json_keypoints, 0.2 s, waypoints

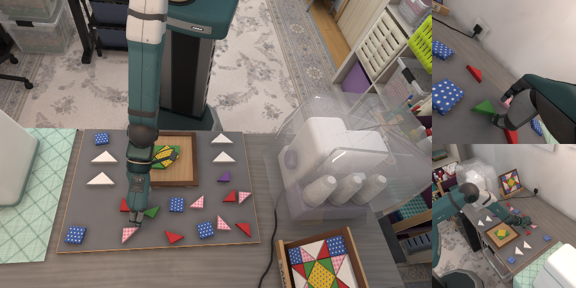R 735 123 35, 24 2 -97, 95 18 24, 20, tips 15 22 124, 15 71 125, 7 44 74. Base. Camera 937 280 782, -56 -1 -83, -23 96 14
{"arm": {"points": [705.9, 120.2, 151.1, 715.6, 119.1, 29.8, 753.7, 126.2, 39.4], "thumb": [15.0, 22.3, 124.1], "index": [15.5, 70.7, 125.3], "middle": [6.6, 43.7, 74.3]}, "base": [0.0, 0.0, 0.000]}

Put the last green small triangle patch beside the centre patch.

{"arm": {"points": [720.6, 124.3, 150.8, 731.2, 124.0, 29.6, 769.3, 131.1, 39.5], "thumb": [15.1, 22.2, 124.1], "index": [15.4, 70.8, 125.3], "middle": [6.6, 43.8, 74.3]}, "base": [0.2, 0.0, 0.000]}
